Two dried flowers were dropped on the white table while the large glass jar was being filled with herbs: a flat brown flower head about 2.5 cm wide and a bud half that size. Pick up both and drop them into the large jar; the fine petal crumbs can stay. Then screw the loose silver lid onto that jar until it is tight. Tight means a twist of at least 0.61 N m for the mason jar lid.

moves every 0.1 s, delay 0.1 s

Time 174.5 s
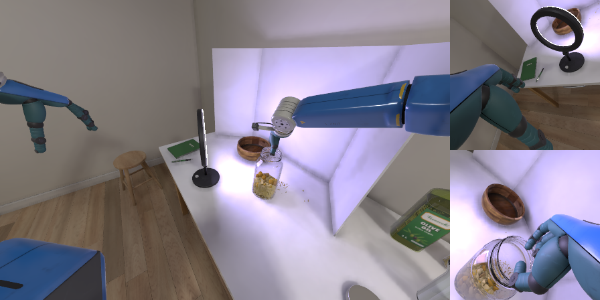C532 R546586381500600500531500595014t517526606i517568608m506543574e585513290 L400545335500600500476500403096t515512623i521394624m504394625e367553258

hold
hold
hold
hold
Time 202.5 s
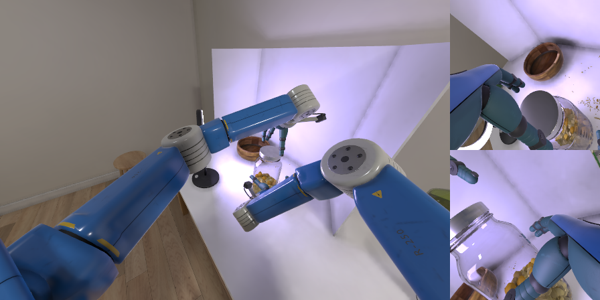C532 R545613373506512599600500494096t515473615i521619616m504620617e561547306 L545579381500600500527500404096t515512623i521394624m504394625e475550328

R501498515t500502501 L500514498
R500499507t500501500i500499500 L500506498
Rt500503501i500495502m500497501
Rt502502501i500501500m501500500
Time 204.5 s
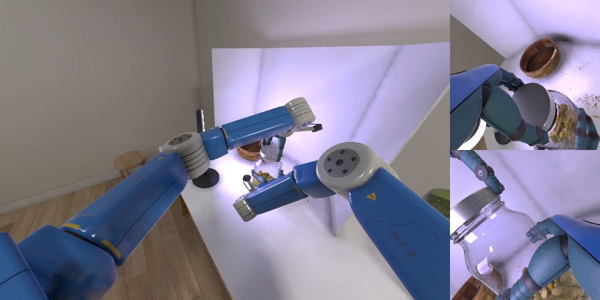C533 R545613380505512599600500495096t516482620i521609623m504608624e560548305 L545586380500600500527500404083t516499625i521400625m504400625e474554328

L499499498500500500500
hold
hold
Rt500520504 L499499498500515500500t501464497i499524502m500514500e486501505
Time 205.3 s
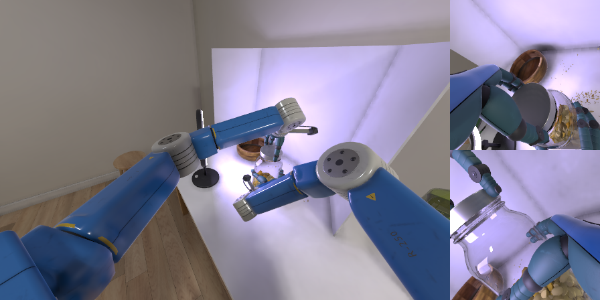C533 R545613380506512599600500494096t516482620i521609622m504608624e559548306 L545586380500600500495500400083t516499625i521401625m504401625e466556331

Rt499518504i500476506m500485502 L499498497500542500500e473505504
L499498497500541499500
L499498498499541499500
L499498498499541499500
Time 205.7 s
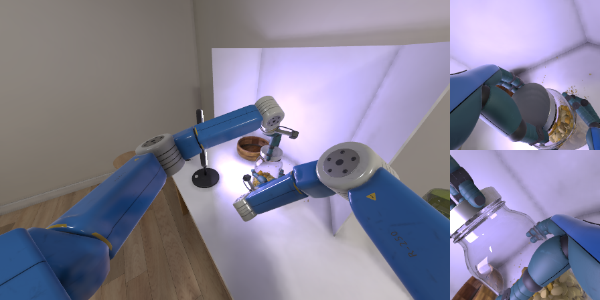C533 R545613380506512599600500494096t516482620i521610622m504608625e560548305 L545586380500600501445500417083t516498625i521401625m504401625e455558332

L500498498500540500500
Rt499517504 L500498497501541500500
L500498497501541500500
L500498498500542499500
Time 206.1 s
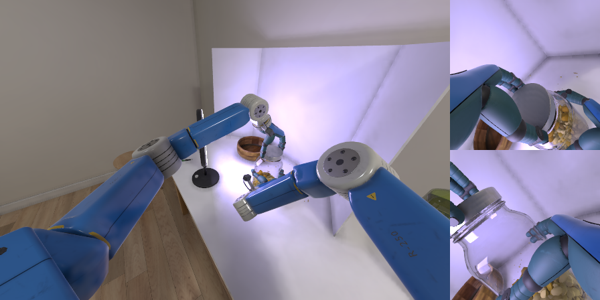C533 R545613380506512599600500494096t516482620i521610623m504608625e560548305 L545586380500600500410500457083t515499624i521401625m504401625e454560332

L500498498500541499500
L500498498500539499500
L500498498501538500500
Rt499516503 L501498497500527499500
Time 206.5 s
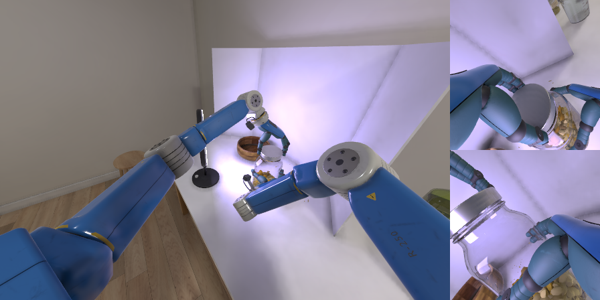C533 R545613380506512599600500494096t516481620i522609623m505608625e560548305 L544586380500600500400500509083t515499624i521401625m504401625e464558331

L501497496500513499500
hold
hold
hold
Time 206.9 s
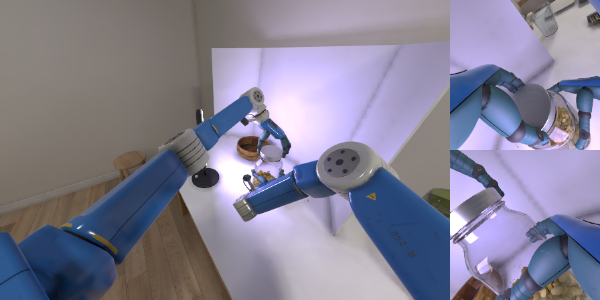C533 R545613380506512599600500494096t515482620i522610622m505608625e559548305 L544586380499600500405499532083t515500624i521402625m504402626e473553329

Lt501468498i500520502m501511500
Lt500488501i500507501m500504500
Rt500514503m499484501 Lt500501500i500499500m500499500
Lt500503500i500497500m500497500
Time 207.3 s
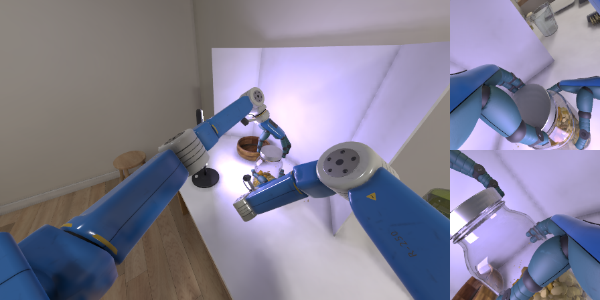C533 R545613380506512599600499494096t515482620i522610622m505608625e560548305 L544586380499600500405499532084t515500624i521402625m504402626e473553329

Lt500504500i500498501m500495500
Rt499514503i499474506m500484502 Lt501512498i500493499m500493500
Lt502511498i500495499
Lt501506499
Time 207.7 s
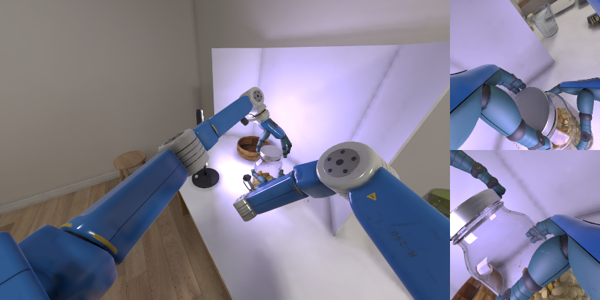C533 R545613380505512599600500494096t516482620i522609623m504607625e560548305 L545586380500600500405500532096t514508624i521397625m503397626e473553329

Lt501500500m501499500
Lt500498501
L499499498500499500500
L500499498500487500500
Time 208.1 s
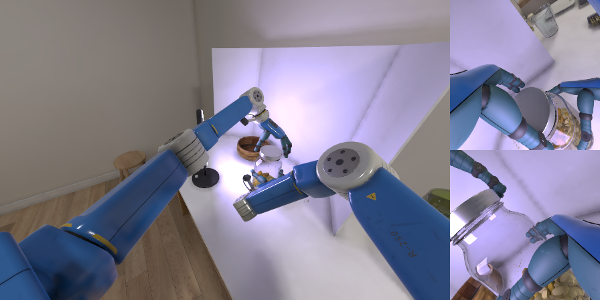C533 R545613380506512599600500494096t515481619i521609623m504607625e560548305 L545586380500600500405500532096t516514623i521394624m504394626e473553329

L500499498500474500500
L500499497500464500500t500499500
L500498497500456500500e462511507
L501498497500450500500
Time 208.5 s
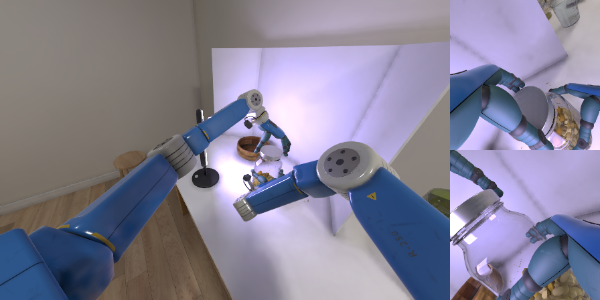C533 R545613380506512599600500494096t515481619i521609623m504607625e560548305 L544586380500600500400500505096t515513623i521394624m504394626e462559331

L502498498500446500500
L502498498500446499500
L503498499500446499500
L502498499500445499500
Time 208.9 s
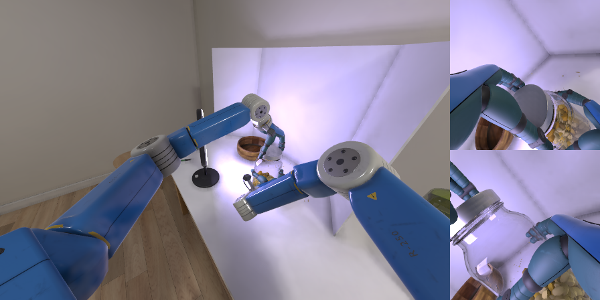C533 R545613380506512599600500494096t515481619i521609623m504607625e560548305 L545586380499600500420500440096t516512623i521394624m504394626e453559332

L502498499500444500500
L502498499500448500500
L502498499500466500500
L501500498500484500500
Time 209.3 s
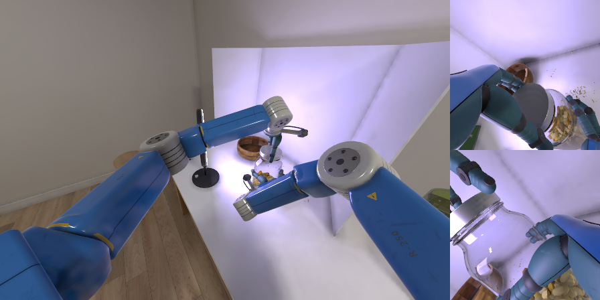C533 R545613380506512599600500494096t515481619i521609623m504607625e560548305 L545586380500600500479500402096t516512623i521394624m504394626e461555331

hold
L499499499
Rt501514503i499474505
Lt500492502i500504502m500505500
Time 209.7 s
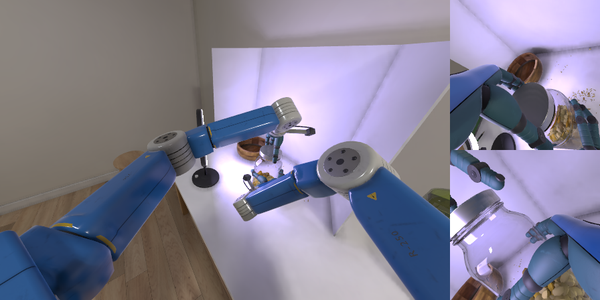C533 R545613380506512599600500494096t515481619i521609623m504607625e560548305 L545586380500600500494500400096t516512623i521394624m504394626e465555331

hold
Li500501500
L500499498m500504500
Lm500504500
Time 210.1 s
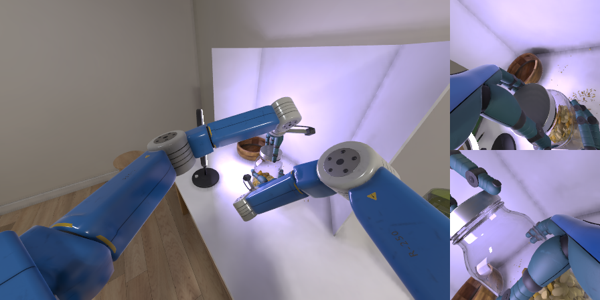C533 R545613380506512599600500494096t516481619i521608623m504607625e560548305 L545586380500600500493500400093t516505624i521396625m504398626e465555331

Lm500499500
hold
hold
Lt500497501i500504501m500503500
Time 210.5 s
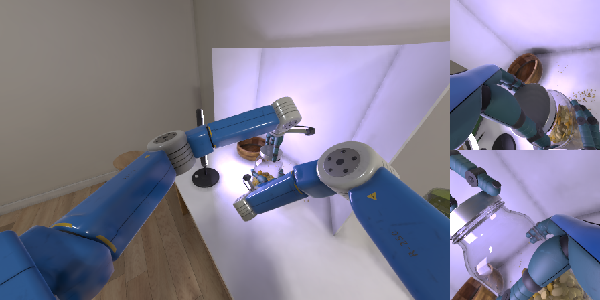C533 R545613380506512599600500494096t516481619i521608623m504607625e560548305 L545586380500600500493500400092t516504625i521396625m504398626e465555331

Lt500483503i500513503m500508500
Lt500469502i499522504m500513500
Rt499515503 Lt501466501i499523503m500512500
Lt501466500i499523503
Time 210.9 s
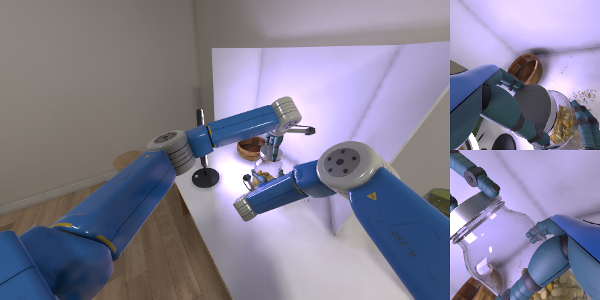C532 R545613380506512599600500494096t516481619i521608623m504607625e560548306 L545585381501600500493500400086t515501626i521399626m504401625e465555331

Lm500511500
hold
hold
L500501497499517501500
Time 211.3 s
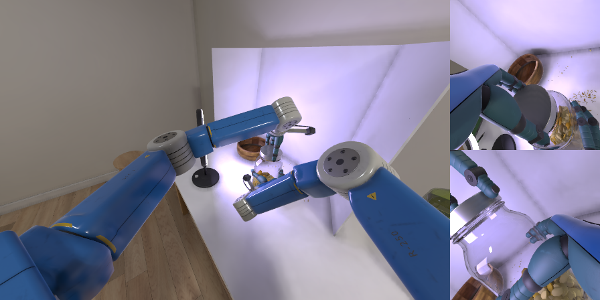C532 R545613380506512599600500494096t516481619i521608623m504607625e560548306 L545585381501600501493501400085t515501626i522400626m504402626e465555331

L499501497499533501500e477506504
L498501497499544500500
L498501497499545500500
L499501497499545500500
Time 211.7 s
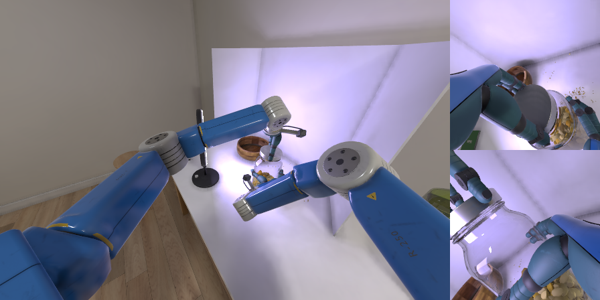C532 R545613380506512599600500494096t516481619i521608623m504607625e560548306 L545585380500600501460501408085t516501626i521401626m504402626e457556332

L499501497500542500500
L500500497500529500500e495503500
hold
hold
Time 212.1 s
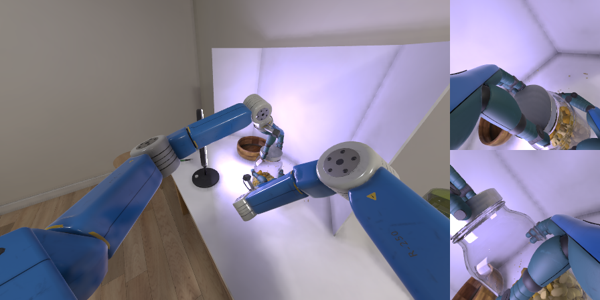C533 R545613380506512599600500494096t516481619i521608623m504607625e560548306 L545585380501600500420501440085t516502626i521401626m504403626e452559332

hold
Rt498515503
L499501498500506501500
L499501498500514501500
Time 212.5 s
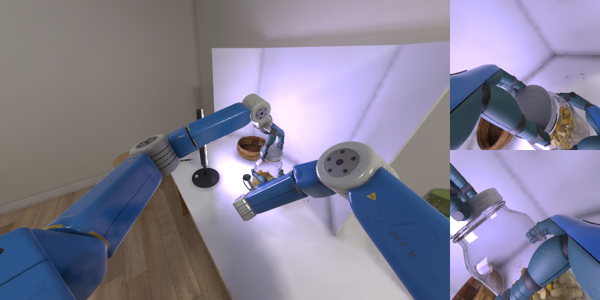C532 R545613380506512599600500494096t516481619i521608623m504607625e560548306 L545585380501600500419501442085t516502626i521401626m503403626e452558332

L499501498500521501500
L499501498500525501500t497465500i500520503m502509500
L500501497500521501500
L500501497500513500500t493465500
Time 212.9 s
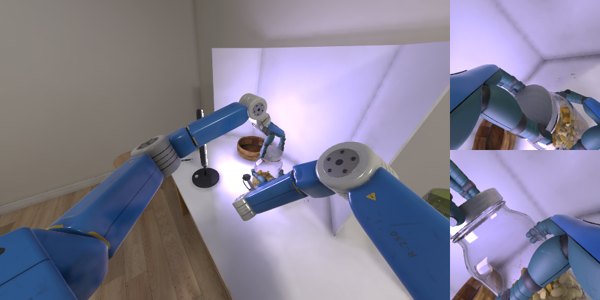C532 R545613380507512599600500493096t516481619i521608623m504607625e560548306 L545585380501600501408501461084t520501626i520401626m503403626e453559332

Lt492466499
hold
Lt490466499
hold
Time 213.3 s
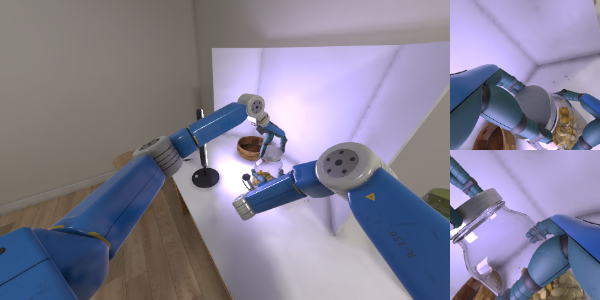C532 R545613380508512599600500492096t516481619i521608623m504607625e559549306 L545585380501600501405501470083t520500626i519402626m503403626e454560332

Rt497515503i500474505 L499501497499506501500t489467499m503510500
L499501497500511501500
L499501497500515501500
L499501498500517501500t488467499i502520503
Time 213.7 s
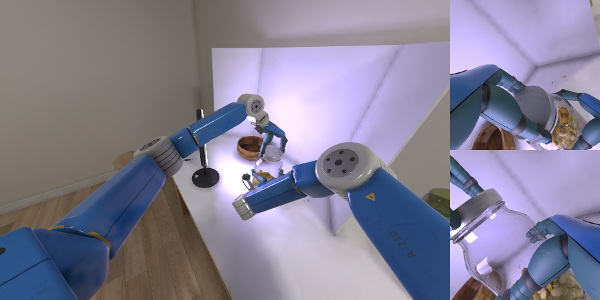C532 R545613380508512599600500492096t516481619i521608623m504607625e559549306 L545585380501600500404501474083t519500626i519402626m503403626e455560332

L499500498500514501500
hold
L500500497500505502500t487467499i502518503
hold
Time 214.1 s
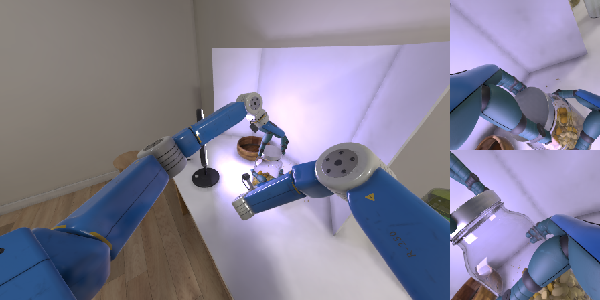C533 R545613380508512599600500492096t516481619i521608623m504607625e559549306 L545585380502600500401502487082t518500626i521404627m503402626e457560332

hold
hold
L499501499500505501500t487467498i500516502m504512500
L500501499500507501500
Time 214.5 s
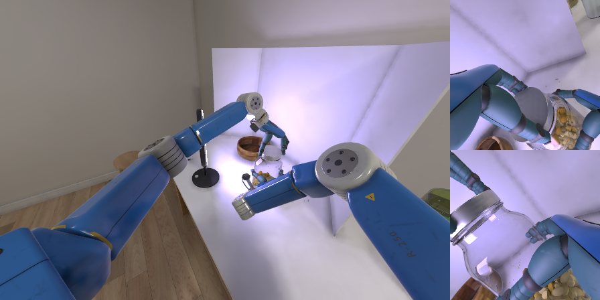C532 R545613380508512599600500492096t516481619i521608623m504607625e559549306 L545585380501600500401501488082t518500626i522404627m503402626e458559332

L500501499500509501500
L500501499501509501500
hold
L499501499t486467498
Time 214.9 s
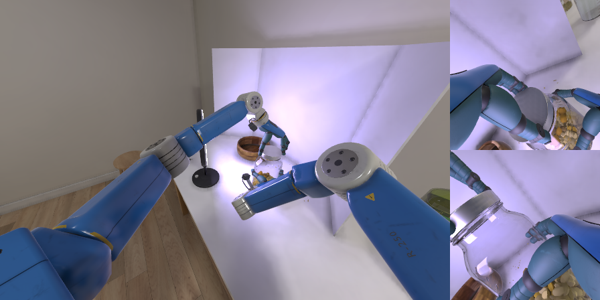C532 R545613380509512599600500491096t516481619i521608623m504607625e559549306 L545585380501600500400501494082t518500626i522404627m504402626e459559332

hold
hold
Rt500512504i500482505m500489502 Lt492477500i500511502m502509500
Rt499503501i500495502m500497501 Lt497493501i500503501m501503500
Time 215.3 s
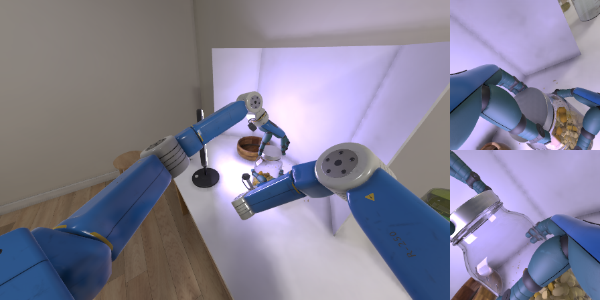C532 R545613380509513599600500491096t516481619i521608623m504607625e559549306 L545585380501600500400501494082t518500626i522404627m504402626e459559332

Rt500499499i500501499m500501499 Lt500501500i500499500m500499500
Rt500497498i500503498m500503498 Lt499503499i500498499m500496500
Rt505495497i500506496m500506496 Lt498503499m500496500
Rt502492495i500510493m500512492
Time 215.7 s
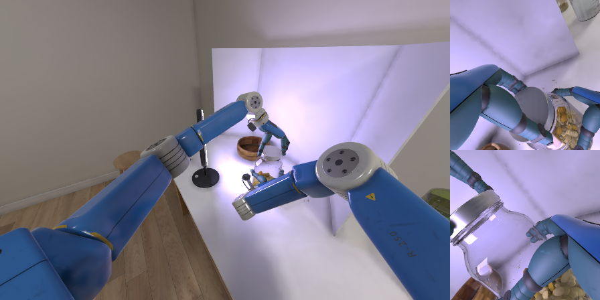C532 R545613380507512599600500493096t515478618i521610622m504609624e560548306 L545586380501600500400501496087t520503626i521402627m503400626e459559332

Rt503493495i500507495m500509494
R500499500500500500500t497495495 Lt498500500
R500499500t495499497 Lt498499500
hold
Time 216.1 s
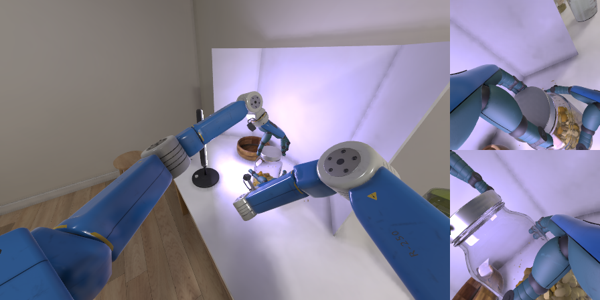C532 R545612380506512599600500494096t518469612i521619616m504619617e560548306 L545586380501600500400501498090t519505625i522403627m503397626e460559332

Rt496503500
Rt497503501
hold
Lt500500501i501499500
